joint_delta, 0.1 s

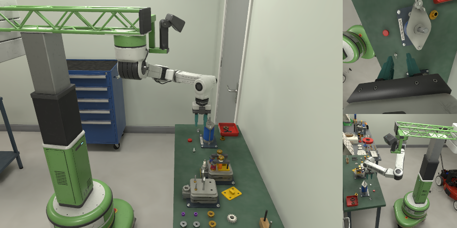R joints -86 70 96 118 -70 -94 50, 652 144 155, 0 0 -100, 99 14 0, 36. Torso joints 557. Base. Camera 694 -1088 807, -15 89 -44, 99 16 0

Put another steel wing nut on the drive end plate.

R505458556521560516459500
